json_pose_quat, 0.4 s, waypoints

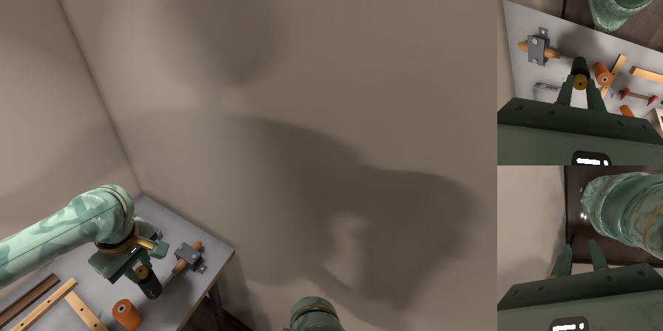R 214 -120 872, 1 0 -100, -94 34 -1, 33. L 368 210 998, 0 1 -100, -83 56 0, 24. Base. Camera 112 -7 1518, 74 -6 -66, -8 -100 0
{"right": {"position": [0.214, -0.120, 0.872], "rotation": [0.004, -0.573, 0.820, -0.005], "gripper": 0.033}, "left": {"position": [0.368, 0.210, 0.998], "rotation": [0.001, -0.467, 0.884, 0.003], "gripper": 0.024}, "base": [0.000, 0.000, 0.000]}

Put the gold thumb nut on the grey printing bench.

{"right": {"position": [0.213, -0.120, 0.872]}, "left": {"position": [0.369, 0.212, 1.023], "rotation": [0.001, -0.462, 0.887, 0.003], "gripper": 0.000}}
